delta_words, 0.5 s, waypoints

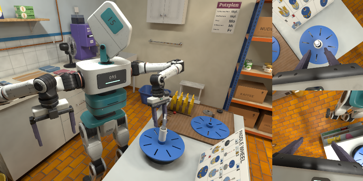R -335 508 555, 0 100 0, 80 0 59, 128. L 161 577 762, 15 96 -22, -83 0 -56, 60. Base. Camera 768, 1 44 90, 100 -3 0

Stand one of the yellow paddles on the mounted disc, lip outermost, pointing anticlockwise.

R right 0 L right 56 up 14 away 122 tipaway 3 ccw 29 tipleft 3 B500500500
